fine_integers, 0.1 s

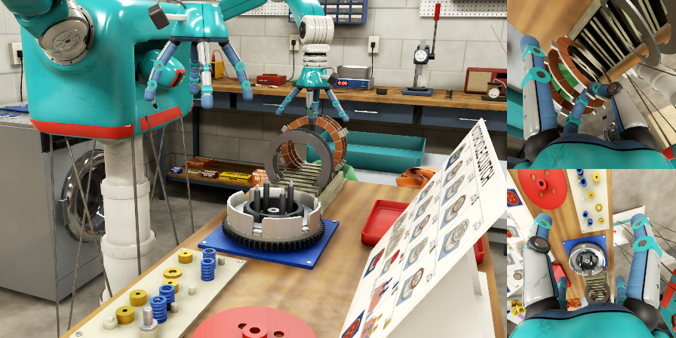R 382 -405 1150, -1 0 -100, -50 87 1, 126, tips 0 -73 123, 72 0 123, 0 72 123, -72 0 123. L 466 132 1031, 0 0 -100, -9 -100 0, 0, tips 0 5 122, 85 0 117, 0 -5 122, -89 0 114. Base. Camera 657 -1074 1242, -26 92 -28, 96 28 2
38209,-40513,115013,8062,-30263,-48,12610,0,-7255,12322,7237,0,12328,0,7238,12328,-7237,0,12328,46627,13200,103117,-31378,1373,-49,0,0,460,12197,8547,0,11722,0,-541,12247,-8924,0,11410,0,0,0

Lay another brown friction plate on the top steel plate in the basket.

38188,-40506,115022,8062,-30263,-47,12610,0,-7253,12323,7235,0,12329,0,7235,12329,-7235,0,12329,46626,13175,105374,-31381,1381,-55,35,0,-2036,10011,8558,0,11738,0,2901,8726,-8324,0,11810,0,0,-1
